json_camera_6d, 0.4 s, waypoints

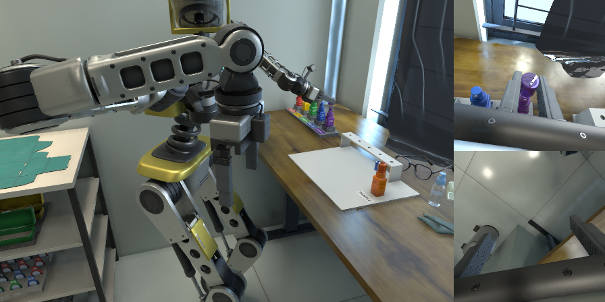R 22 46 546, 3 90 44, 38 -42 82, 110. L 424 -209 1351, 91 30 28, 13 43 -89, 22. Base. Camera 569, -3 -90 -44
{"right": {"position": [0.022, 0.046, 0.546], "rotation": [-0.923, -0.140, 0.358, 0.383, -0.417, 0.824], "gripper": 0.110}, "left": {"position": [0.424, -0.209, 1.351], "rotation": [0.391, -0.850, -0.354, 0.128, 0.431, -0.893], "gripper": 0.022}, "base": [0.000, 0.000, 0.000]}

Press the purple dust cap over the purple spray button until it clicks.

{"right": {"position": [0.022, 0.046, 0.546], "rotation": [-0.923, -0.139, 0.358, 0.383, -0.417, 0.824], "gripper": 0.110}, "left": {"position": [0.424, -0.198, 1.356], "rotation": [0.390, -0.852, -0.350, 0.135, 0.429, -0.893], "gripper": 0.000}, "base": [0.000, 0.000, 0.000]}
